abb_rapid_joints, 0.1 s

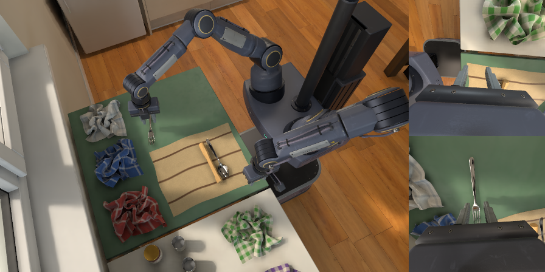R joints -1 50 12 60 -30 76 -55, 608 -179 862, 0 1 -100, -96 29 1, 31. L joints 13 7 16 120 -26 58 -73, 353 239 879, 0 0 -100, 100 -3 0, 40. Torso joints 406. Base. Camera 651 490 1867, -19 -44 -88, -90 44 -3
T_ROB_R: MoveAbsJ [-0.8,49.9,12.1,60.3,-29.7,75.9,-55.2], vmax, fine, tool0;
T_ROB_R: g_MoveTo 31.2;
T_ROB_L: MoveAbsJ [12.6,6.8,16.5,119.7,-26.0,57.7,-73.1], vmax, fine, tool0;
T_ROB_L: g_MoveTo 39.9;
Set_torso [405.5];
Set_base [0.0,0.0,0.0];

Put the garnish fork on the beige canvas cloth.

T_ROB_R: MoveAbsJ [-0.1,50.8,11.7,60.4,-29.9,74.3,-55.1], vmax, fine, tool0;
